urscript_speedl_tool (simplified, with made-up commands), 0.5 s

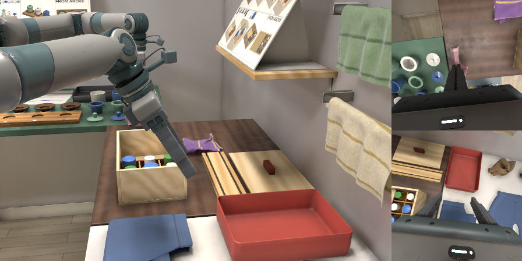R -23 340 734, 49 87 9, 19 0 -98, 90. L -213 396 1445, -1 100 0, 19 0 -98, 2. Base. Camera 532, 0 35 94, 100 0 0

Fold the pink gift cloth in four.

right: speedl(in_tool([0.000, 0.000, 0.000, 0.00, 0.00, 0.00]), a=5)
right: rq_move(75)
left: speedl(in_tool([0.001, 0.025, 0.023, 0.09, 0.01, 0.00]), a=5)
left: rq_move(255)
set_base([0.000, 0.000, 0.000])
